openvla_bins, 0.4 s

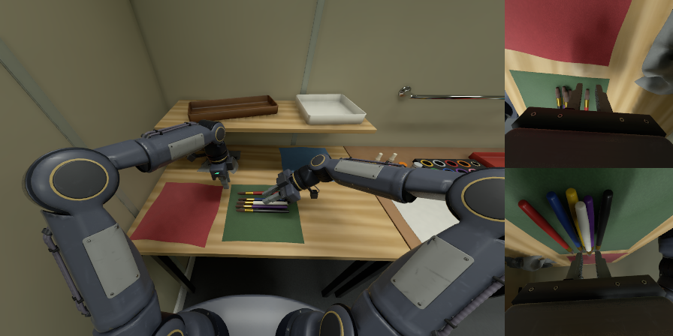R 51 108 616, -75 48 45, -2 67 -74, 23. L -100 58 651, 12 74 66, 2 -67 74, 24. Base. Head 0 42. Camera 549, 0 -74 -67

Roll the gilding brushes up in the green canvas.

148 119 135 128 161 94 53 150 128 148 127 117 140 55 128 128 128 128 128
